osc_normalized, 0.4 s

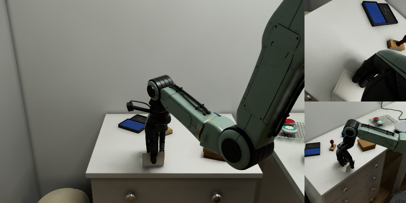R 557 -27 35, -32 25 -91, 75 -52 -40, 66, tips 20 13 148, 27 98 150, 5 99 150, -16 99 146. Camera -179 562 630, 72 -58 -38, -63 -78 -1

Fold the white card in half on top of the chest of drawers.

[0.013, -0.008, 0.019, 0.067, 0.107, 0.000, -0.16, 0.000, 0.000, 0.000, 0.006, 0.001, 0.004, 0.006, 0.000, 0.000, 0.000, 0.000, 0.000]
